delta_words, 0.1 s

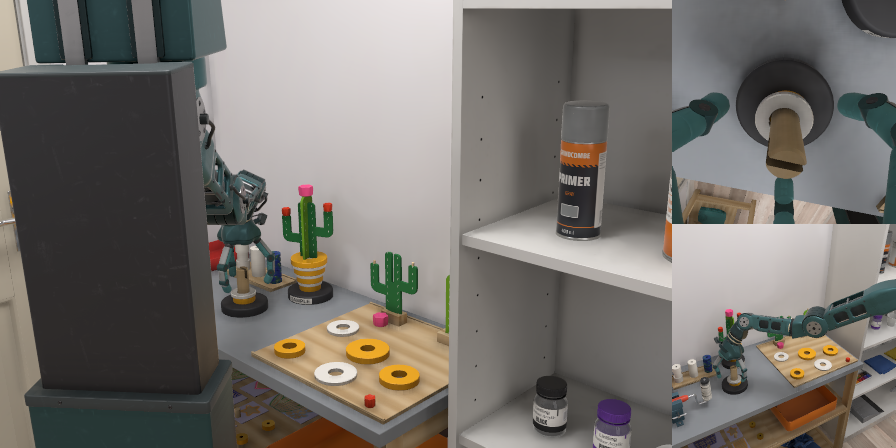R -239 650 1678, 0 100 -1, 50 -1 -87, 97, tips 0 -58 152, 49 28 153, -49 28 152. Base. Camera 724, -1 30 95, 100 3 0

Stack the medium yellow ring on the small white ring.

R right 7 up 37 near 3 tipaway 1 ccw 3 open 1t500501500i501501500m500500500 B500500500
